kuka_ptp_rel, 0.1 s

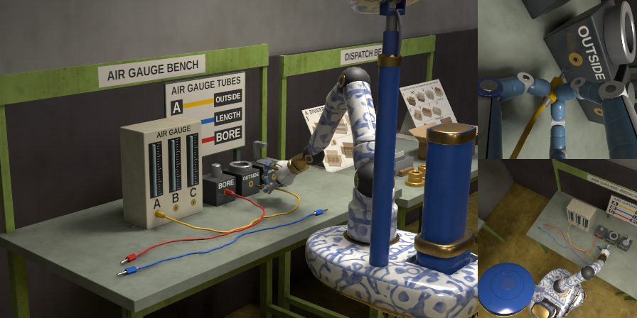R joints 42 38 17 116 -44 -27 72, 624 -184 914, 81 4 -59, 34 -84 42, 11, tips 0 -18 132, 5 3 132, -14 9 133. Torso joints 527. Base. Camera -986 1685 1671, 66 -71 -26, -73 -68 0

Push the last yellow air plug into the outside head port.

PTP_REL {A1 -0.51, A2 0.11, A3 -0.42, A4 0.05, A5 0.98, A6 -0.57, A7 -0.59}
GRIP(0.0)
